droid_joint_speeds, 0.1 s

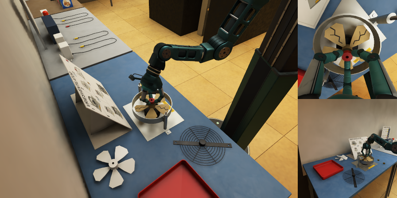R joints -13 18 87 18 -69 152, 524 138 104, 0 0 -100, -77 -64 0, 25, tips 0 -22 153, 19 11 153, -17 10 153. Torso joints 841. Base. Camera 546 717 717, -1 -69 -72, -100 5 -4

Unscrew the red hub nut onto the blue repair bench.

[0.18, 0.37, -0.58, 0.90, -0.96, -2.01, 0.94, 0.000, 0.017, -0.014, -0.019, -0.012, -0.010, 0.022, -0.014, -0.014, 0.000, 0.000, 0.000, 0.00]
